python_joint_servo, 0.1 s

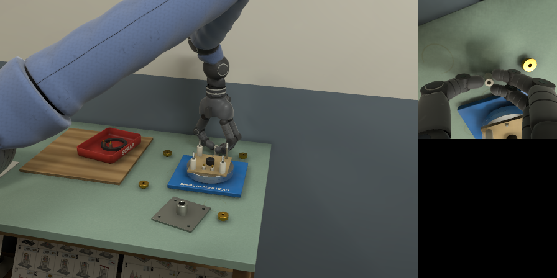R joints -16 124 -11 102 -56 24 -116, 565 -758 19, -3 -3 -100, -68 -73 5, 12, tips 0 -17 159, 15 17 160, -15 17 160. Torso joints 494. Base. Camera -600 -508 620, 89 -17 -43, -17 -98 4
arm.servo_j([-0.288, 2.160, -0.200, 1.786, -0.979, 0.418, -2.023])
arm.gripper.move(0.012)
arm.move_thumb(0.000, -0.017, 0.159)
arm.move_index(0.015, 0.017, 0.160)
arm.move_middle(-0.015, 0.017, 0.160)
torso.move(0.494)
base.move(0.000, 0.000, 0.000)

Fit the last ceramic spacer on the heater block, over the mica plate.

arm.servo_j([-0.291, 2.155, -0.200, 1.787, -0.974, 0.410, -2.021])
arm.gripper.move(0.004)
arm.move_thumb(0.000, -0.013, 0.159)
arm.move_index(0.015, 0.012, 0.160)
arm.move_middle(-0.015, 0.012, 0.160)
